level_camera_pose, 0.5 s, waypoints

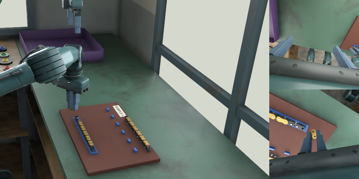R -183 670 1204, 0 100 0, -88 0 48, 13. L -224 460 1514, 0 100 0, 39 0 -92, 110. Base. Camera 727, 3 44 90, 100 -7 0
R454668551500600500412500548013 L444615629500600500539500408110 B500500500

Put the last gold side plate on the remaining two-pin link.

R460667540499600500404499473000
